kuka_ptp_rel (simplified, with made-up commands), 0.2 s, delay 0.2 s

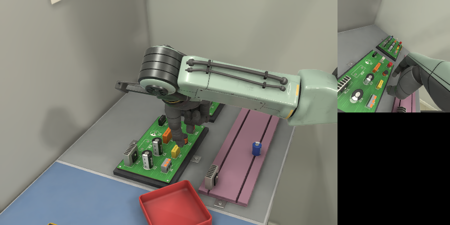R joints -21 12 91 -38 -111 97, 541 46 84, 0 0 -100, 4 -100 0, 18, tips 19 30 148, 20 83 150, 8 52 82, -14 49 73. Torso joints 729. Base. Camera 217 639 603, 43 -71 -56, -87 -48 -7

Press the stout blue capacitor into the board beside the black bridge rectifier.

PTP_REL {A1 1.06, A2 -7.18, A3 8.38, A4 -0.08, A5 0.78, A6 -2.61}
GRIP(18.9)
SET_index({index_x 0.1, index_y -1.1, index_z 0.0})
SET_ring({ring_x 0.0, ring_y 0.1, ring_z 1.7})
